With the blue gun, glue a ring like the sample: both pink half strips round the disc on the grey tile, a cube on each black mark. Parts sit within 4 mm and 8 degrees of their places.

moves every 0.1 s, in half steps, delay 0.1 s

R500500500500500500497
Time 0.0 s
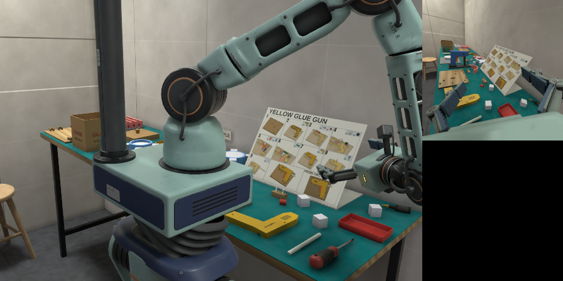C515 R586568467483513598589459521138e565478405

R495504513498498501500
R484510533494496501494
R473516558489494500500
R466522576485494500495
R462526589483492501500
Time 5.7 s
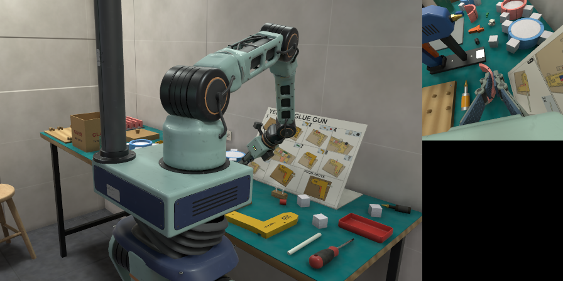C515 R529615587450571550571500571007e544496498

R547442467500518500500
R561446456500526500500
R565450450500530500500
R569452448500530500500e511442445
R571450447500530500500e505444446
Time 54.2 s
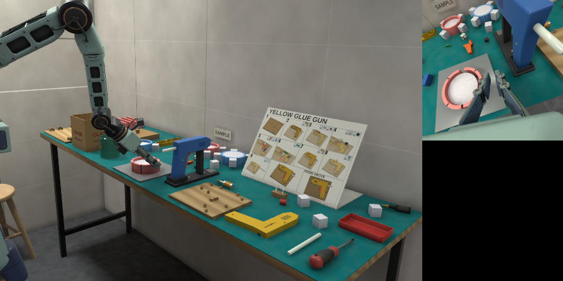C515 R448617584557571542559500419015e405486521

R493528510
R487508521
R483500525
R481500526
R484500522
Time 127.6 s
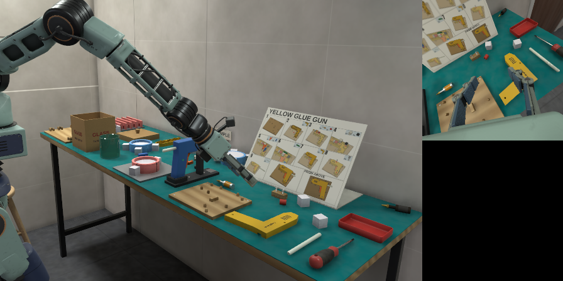C515 R527597509565571527538500407084e416491473

B501498500
B502493500
B504487501
B507481501
B508476501
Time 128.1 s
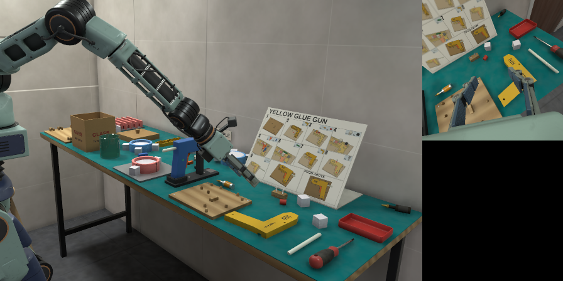C515 R530597508565571527538500407084e421491471

B510472501
B511470501
B511467501
B512465501
B512465501
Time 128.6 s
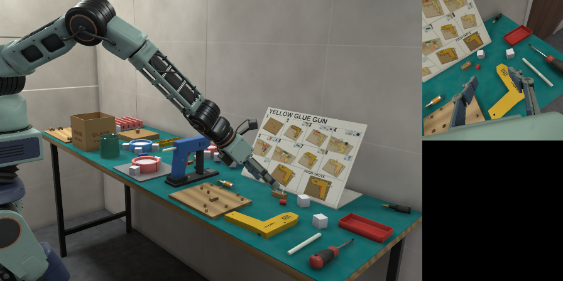C515 R546597500565571527538500408084e437491462

B512466501
B511468501
B510470501
B509474501
B508478501
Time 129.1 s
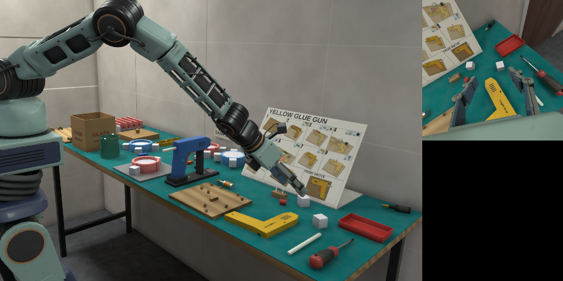C515 R563597492565571527538500408084e454491454

B506483501
B504488501
B502494500
hold
hold
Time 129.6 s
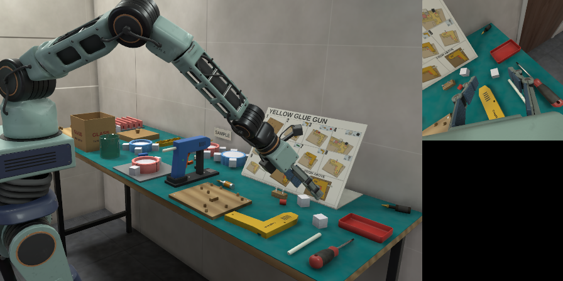C515 R569597489565571527539500408084e459491452

hold
hold
R513502505500500500483
R525510511500502500474
R525540511
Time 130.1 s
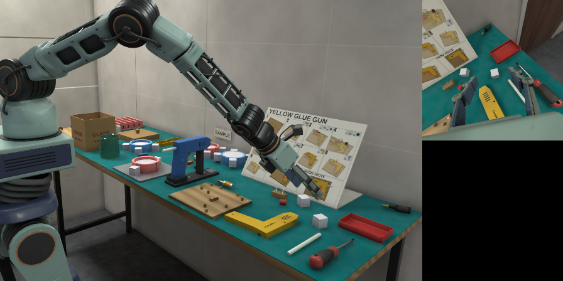C515 R571598490565571527538500408078e461492454

R519568509500500500478
R516582506
R515578509
R517566510
R524548509499502498500
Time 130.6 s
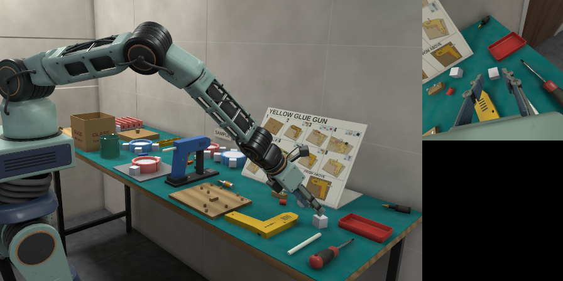C515 R576616492565571527538501408051e467511456

R523532507
R519526509
R513514505
hold
hold
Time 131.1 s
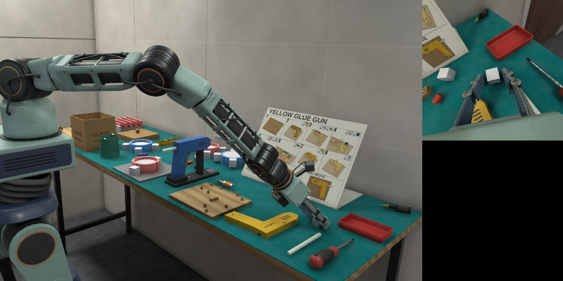C515 R581624494565571526537500407051e469518460

R499498498500500500476
hold
hold
hold
hold
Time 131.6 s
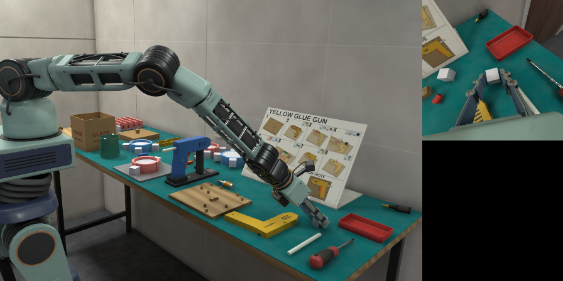C515 R581624494565571526537500407030e469518460

hold
hold
hold
R496478500
R487454501
